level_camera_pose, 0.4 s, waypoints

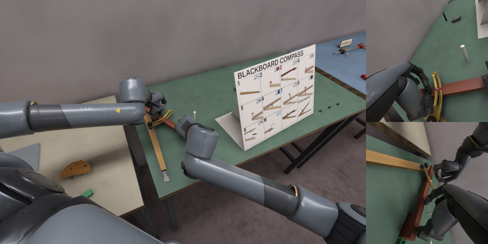R 33 521 401, 34 84 42, -70 -8 71, 35, tips 17 11 124, 27 82 125, 6 44 75, -13 40 67. L -102 512 498, 0 100 1, -28 1 -96, 6, tips 17 -30 107, 25 -59 109, 6 -45 64, -13 -42 57. Base. Head 25 49. Camera 571, 0 75 66, 100 0 0
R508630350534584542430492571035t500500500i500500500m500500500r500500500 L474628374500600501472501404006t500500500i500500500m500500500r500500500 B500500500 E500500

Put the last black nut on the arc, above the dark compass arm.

R509633350534585541431493572034t508501500i500499500 L478631375500600500472500404000t501493496i499509495r500501500
